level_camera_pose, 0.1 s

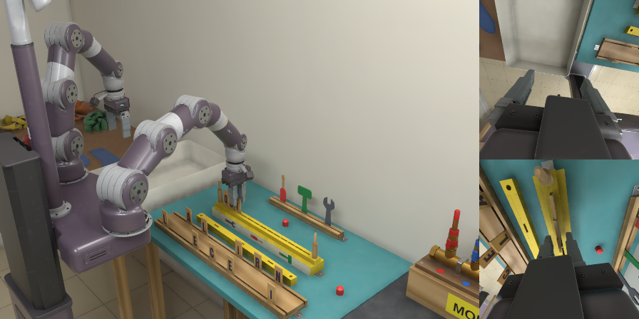R -31 919 1634, 0 100 0, 76 0 65, 28. L -451 710 1794, 0 100 0, 64 0 -77, 94. Base. Camera 1860, -1 42 91, 100 2 0
R492730659500600500576500565028 L387678698500600500564500423094 B500500500

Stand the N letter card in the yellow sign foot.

R493724658500600500576499565028
